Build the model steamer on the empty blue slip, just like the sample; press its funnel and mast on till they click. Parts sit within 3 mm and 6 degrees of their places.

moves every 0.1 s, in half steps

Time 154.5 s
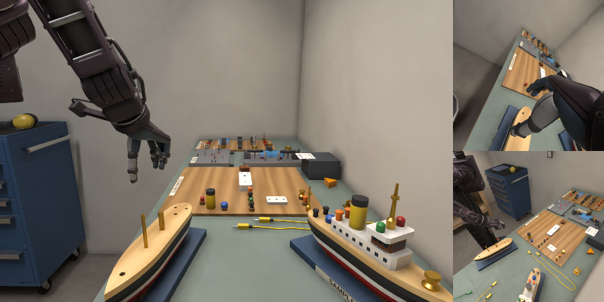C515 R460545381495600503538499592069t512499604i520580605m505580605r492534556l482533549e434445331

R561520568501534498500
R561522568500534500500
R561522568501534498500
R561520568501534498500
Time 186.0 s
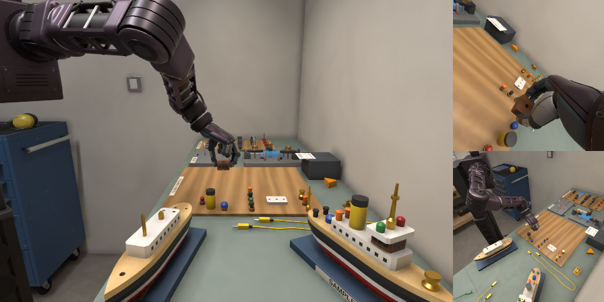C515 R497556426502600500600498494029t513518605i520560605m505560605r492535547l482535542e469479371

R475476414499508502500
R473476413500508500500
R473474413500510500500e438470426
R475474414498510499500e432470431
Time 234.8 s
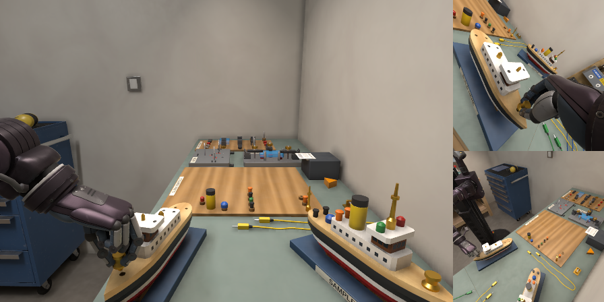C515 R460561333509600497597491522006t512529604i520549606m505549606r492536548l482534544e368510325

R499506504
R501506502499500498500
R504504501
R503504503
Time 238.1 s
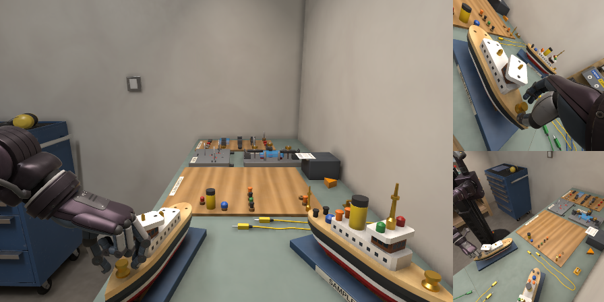C515 R461562332511599496597490522027t512519604i520559605m505559606r491535554l482533549e368510325

R499460504r500499501
R500454506
R504440509
R509430526r500499501
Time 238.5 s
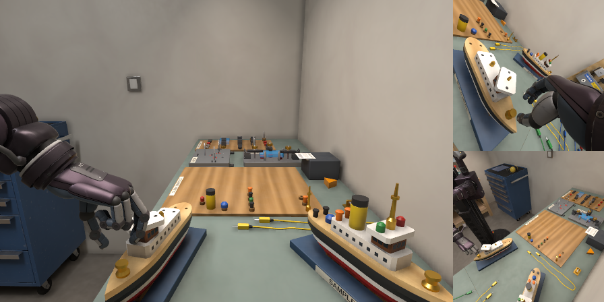C515 R461551333511599496597490522027t512519604i520559605m505559606r491534554l482533550e367507325

R520432552
R530450577501500502500
R537478594503500503500
R541504602
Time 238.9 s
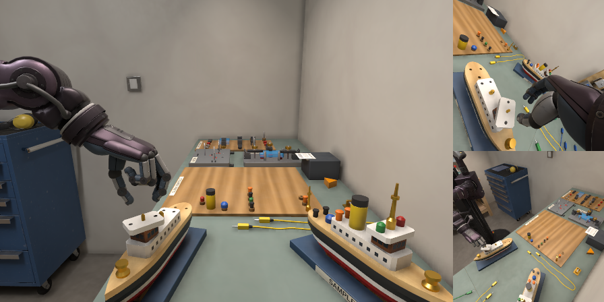C515 R467543348510599497597491522027t512519604i520559605m505559606r491534555l482533550e374502328

R541516602502500501500
R541520603504500501500
R541522603503500503500
R541522603503500503500
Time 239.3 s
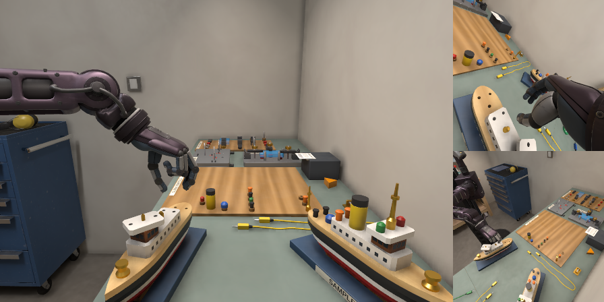C515 R476548369508600499597493522027t512519604i520559605m505559606r491534555l482533550e386503336

R541522602
R541520602504500501500
R541522603
R539520603504500501500
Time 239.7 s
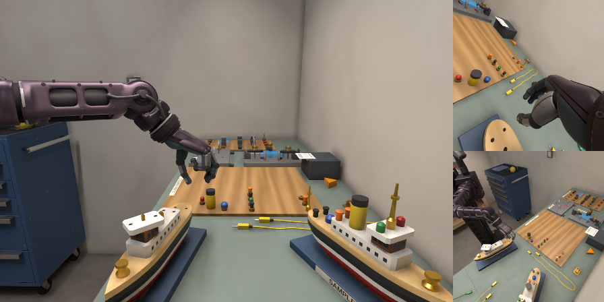C515 R484552389506600501597493522027t512519604i520559605m505559606r491534555l482533550e399507347

R540520601
R540522601501500502500
R540522601501500502500
R535532589504500501500
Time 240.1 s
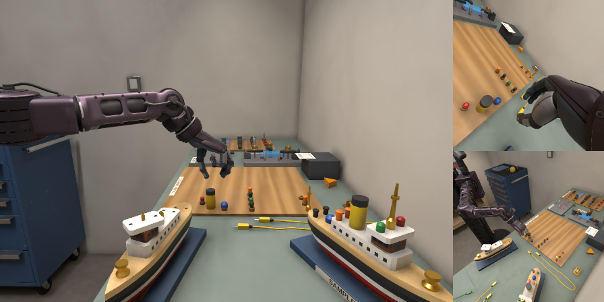C515 R493557409504600503598495522027t512519604i520559605m505559606r491534555l482533550e410514363

R528548570e531522572
R516556544
R506548523
R500534506500500500500
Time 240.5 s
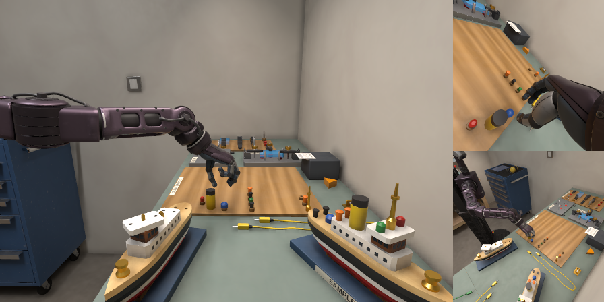C515 R496567417504600504598495522027t512519604i520559605m505559606r491534555l482533550e414518374

hold
hold
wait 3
R496500499
R495498496
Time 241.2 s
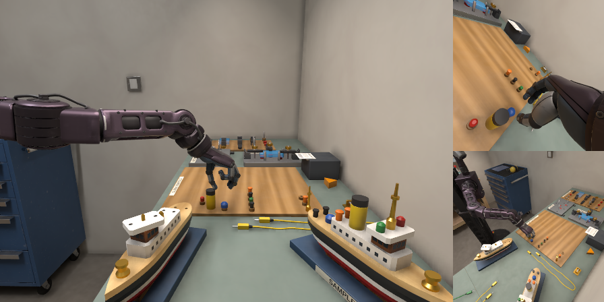C515 R496568417504600504597495522027t512519604i520559605m505559606r491534555l482533550e414519374

hold
hold
hold
B501500500
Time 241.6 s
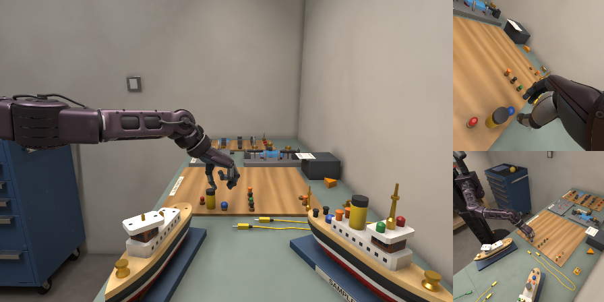C515 R496568416504600504597495522027t512519604i520559605m505559606r491534555l482533550e414519374

B509497500
B524493501
R503504505 B538489501
B546487501
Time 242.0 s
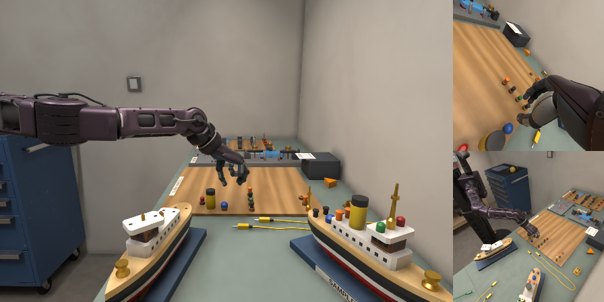C515 R505568424504600504597495522027t512519604i520559605m505559606r491534555l482533550e422519380

B547487501
B539489501
B524493501
hold
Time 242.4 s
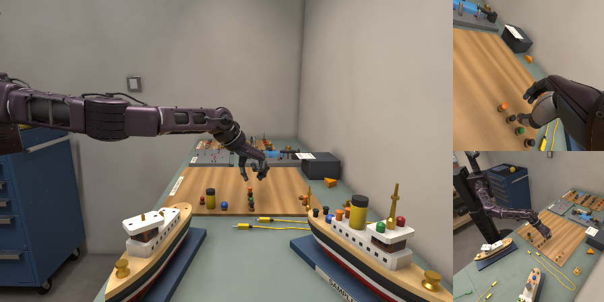C515 R519569434504600504597496522027t512519604i520559605m505559606r491534555l482533550e436519390

hold
hold
hold
hold
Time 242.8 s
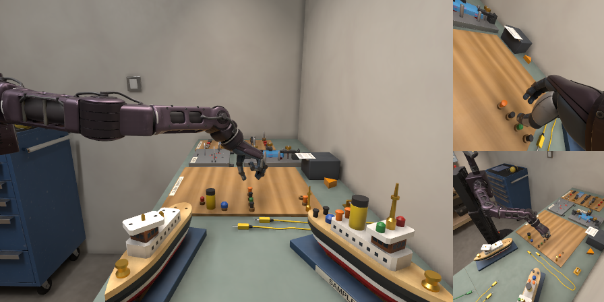C515 R517568433504600504597495522027t512519604i520559605m505559606r491534555l482533550e435519390

hold
hold
hold
R495514496
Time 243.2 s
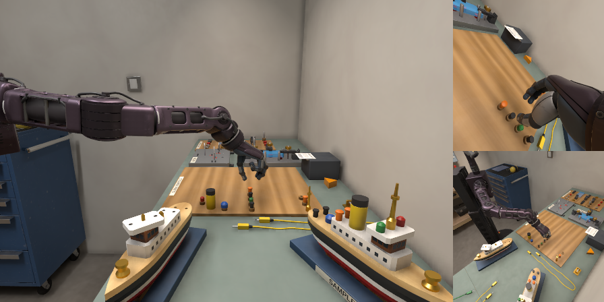C515 R517568433504600504597495522027t512519604i520559605m505559606r491534555l482533550e436519390

R495530494
R494536492
R494530492
R495518494502500499500
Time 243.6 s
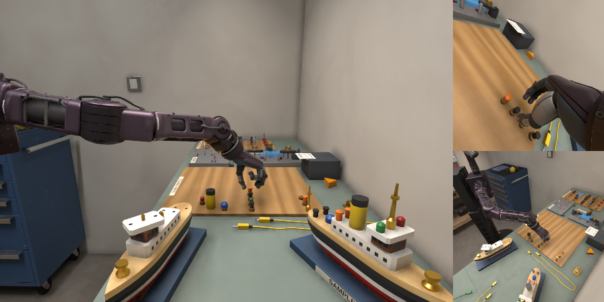C515 R517575432504600504597495522027t512519604i520559605m505559606r491534555l482533550e435520390

hold
hold
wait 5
R498512501t500502500i500498500m500498500
R499526502498502499500t501507499i500496499m500496499r500500498l500500499
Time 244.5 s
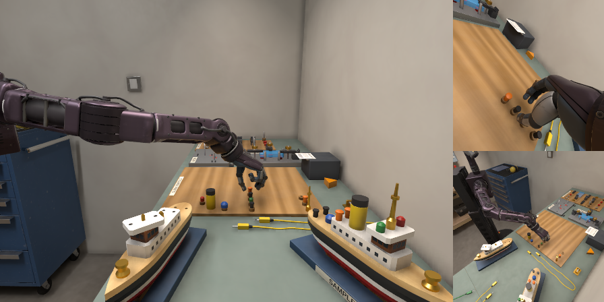C515 R517576432505600505597494522027t512520604i520559605m505559606r491534555l482533550e435521389

R499532502t500502500i500499500m500498500r501500500l501500500
R498524501t500506499i500497500m500497499r500500499l501500499
R496514501t499500500i500500501m500499500r500500501l500500501
Rt500498500m500501500l500500501
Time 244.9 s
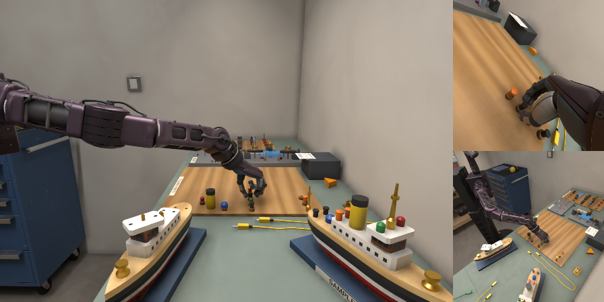C515 R517582432505600504598495521018t513525604i520556605m505556605r492534555l482533549e435523391

Rt500497501i500501500m500501501
hold
hold
Rt500505500i500494500m500494500
Rt500506500i500495500
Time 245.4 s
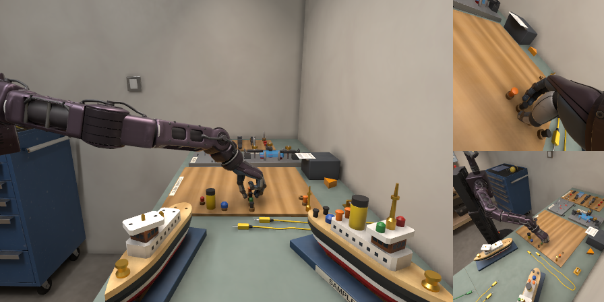C515 R517582432505600504598495521017t513524605i520554606m505554606r492534555l482533550e435523391

Ri500494500m500494500
Rt500505500i500494500m500494500
Rt500505500i500494500m500494500
Rt500505500i500494500m500494500
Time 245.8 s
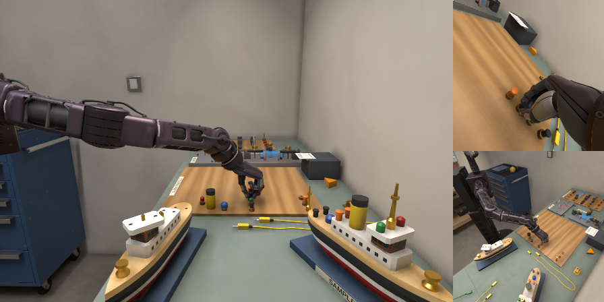C515 R517582432505600504598495521006t512529605i520548606m505547606r492534555l482533550e435523391

Rt500501499i500498499m500498499
Rt501506498i499496498m500498498r500500499l500500499
Rt502508497i498495498m500498498r500500497l500500498
Rl501500498
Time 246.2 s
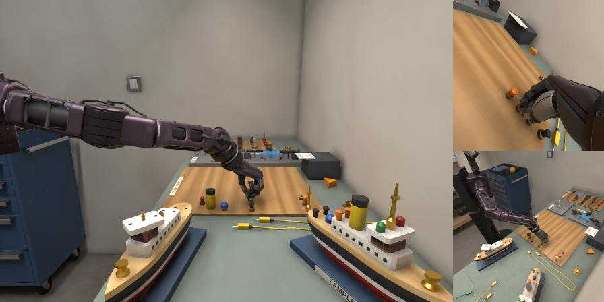C515 R517582432505600504598495521002t512531604i520548606m505544604r492534554l482533549e435523391

R498492501l501500498
R498478501i499493498r500500498l501500498
R496464499r500500498l500500498
R494456498
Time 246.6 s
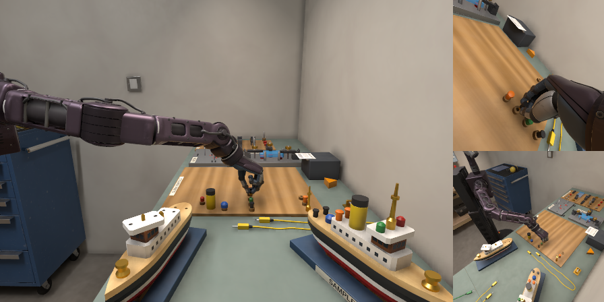C515 R517577432505600504598494521002t512531604i520548606m505543604r492534551l482533546e435522390

R484444489r500500498l500500498
R471432473
R451432452
R435446437
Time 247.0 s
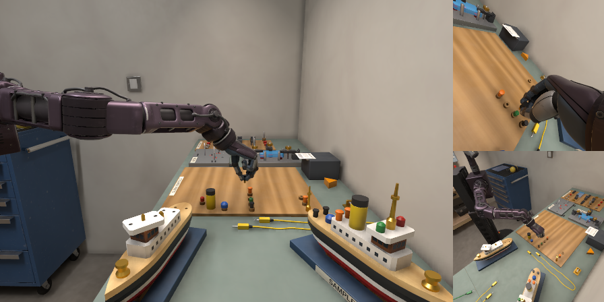C515 R510565425505600504598494521001t512531604i520548606m505543604r492533550l482533545e432516380

R425462428
R421470427
R420472426e434458418
R418472424
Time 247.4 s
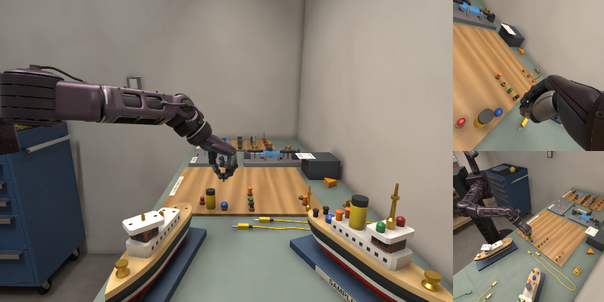C515 R495559410506600504598494521001t512531604i520548606m505543604r492533550l482533545e420507363

R420472424
R422474425
R422474425499498502500
R422474425
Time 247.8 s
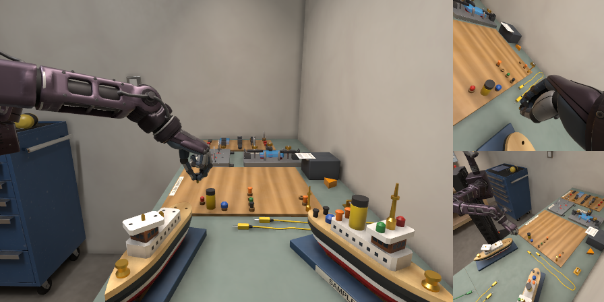C515 R480553395505600504597494522001t512531604i520548606m505543604r492533550l482533545e404499350

R427488430e414476458
R439514445e434492470
R459534463t503506498i498493497m500499499r500501499l500501499
R480540482
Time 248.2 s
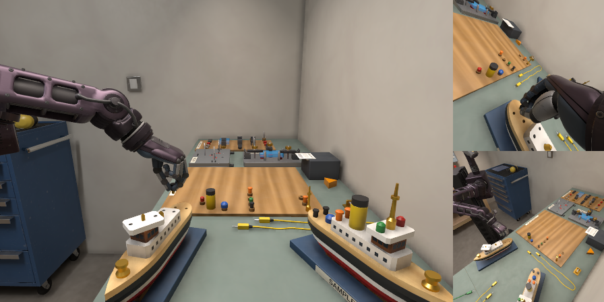C515 R469556384505600504597494522001t512531604i520547606m505543604r492534549l482533544e390496343

R493532496
hold
R499504504i499494498m500500501r500501499l500501500
hold
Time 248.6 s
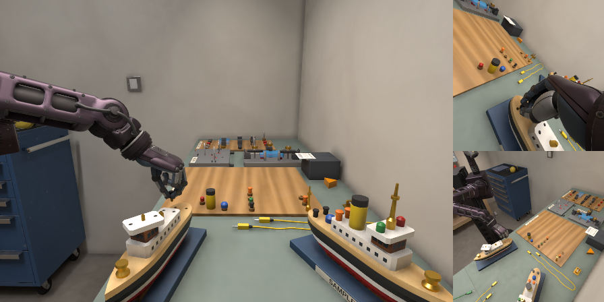C515 R469559384505600504597494522002t512531604i520547606m505543604r492535548l482534544e390496343

hold
hold
hold
R501500504
hold
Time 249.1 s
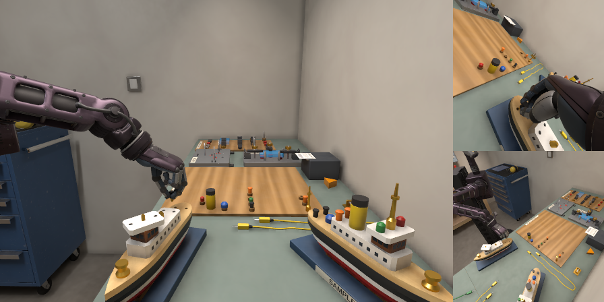C515 R469560384505600504597495522002t512531604i520547606m505543604r492535548l482535544e390497343

R501500504
hold
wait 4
R501508502502500499500
R504516501
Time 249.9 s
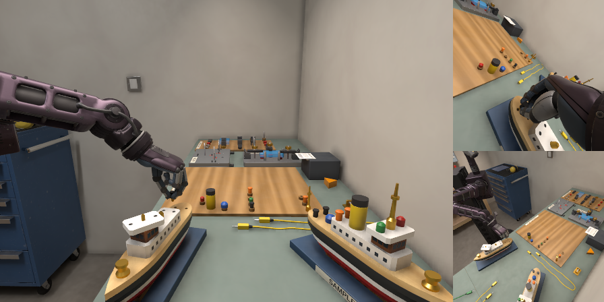C515 R469560384505600505597494522001t512531604i520547606m505543604r492535548l482535544e390497343

R504516501502500499500
R504512501
R504506501
R502504501
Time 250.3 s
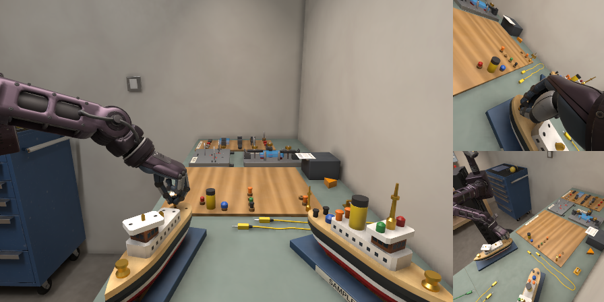C515 R470563384506600506597493522001t512531604i520547606m505543604r492535548l482535544e391498343

R501504502
R501504502
R499504502
R499504502
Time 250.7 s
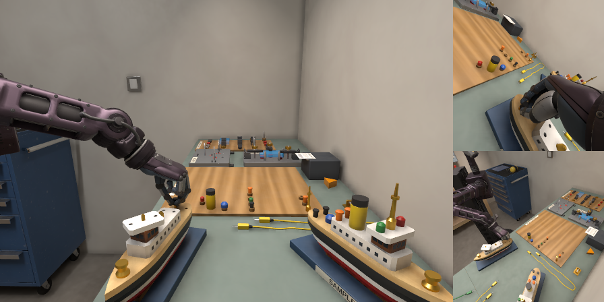C515 R471564384505600506597493522001t512531604i520547606m505543604r492535548l482535544e392498343

hold
R499500504
hold
hold
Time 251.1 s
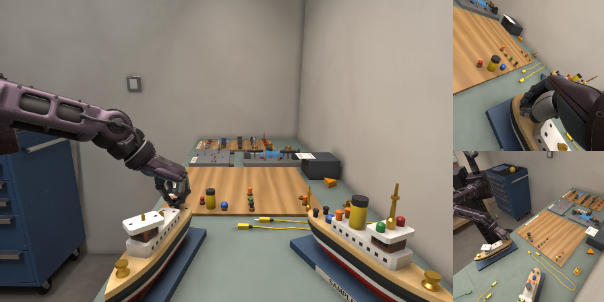C515 R471564384506600506597493522001t512531604i520547606m505543604r492535548l482535544e392499343

hold
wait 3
R499504502
R499508504
R499508504
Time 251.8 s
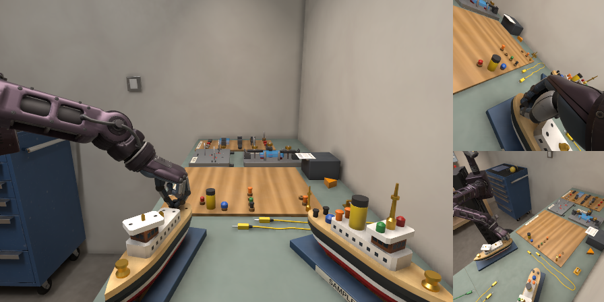C515 R471565384506600506597493522001t512531604i520547606m505543604r492535548l482535544e392499343

hold
hold
hold
hold
Rt501503500i499496499
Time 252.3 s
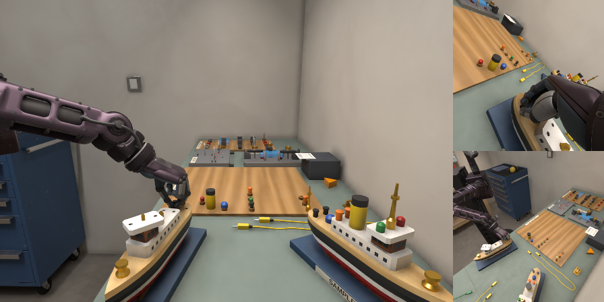C515 R471565384506600506597493522001t512531604i520548606m505543604r492535548l482535544e392499343

Rt499500500i500499500
Rt500498500i500502500m500502500
Rt500495500i500504500m500505500
Rt501491500i500509499m500512500r500500502l500500501
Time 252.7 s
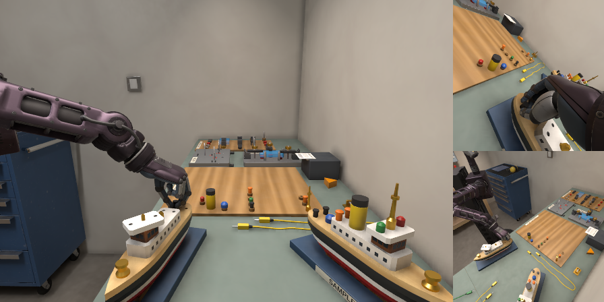C515 R471565384505600506597493522006t512530604i521551606m505546604r492535548l482535544e392499343

R499500502t501489500i499507499m500510501r500500503l500498502
Rt501489501i499504500m500507501r500499503l500499502
Rt500491501m500503501r500498503l501498503
R499490502t500493501i500499500r500498503
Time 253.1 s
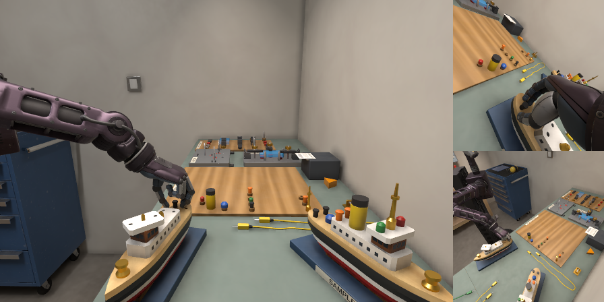C515 R471565384505600506597493522023t513520604i520556606m505555605r492534552l482533547e392499343

R499474502l501499502
R501462504t500501500r500500502
R500458506t500506500l500500501
R513468514l500500501
